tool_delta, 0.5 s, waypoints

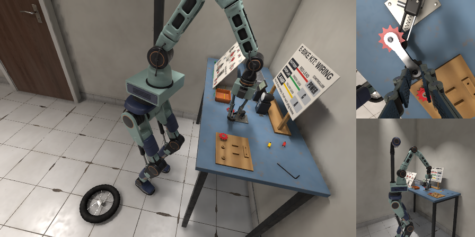R 347 555 696, 0 100 0, 87 0 -50, 20. Base. Camera 662, 7 66 75, 99 -11 0

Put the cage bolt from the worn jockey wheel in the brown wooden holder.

R500499503500499633500 B500500500
